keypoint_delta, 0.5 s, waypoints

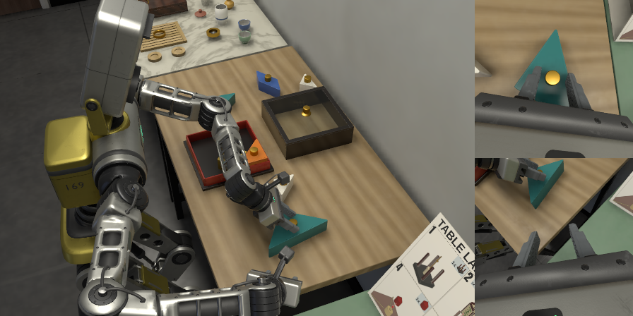R 53 1035 661, 21 71 67, 95 0 -30, 51. L 98 1126 899, 64 77 6, 10 0 -100, 42. Base. Camera 1192, -3 70 71, 100 4 0

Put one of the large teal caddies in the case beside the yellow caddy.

R500500500 L500506501496500531503500467 B500500500
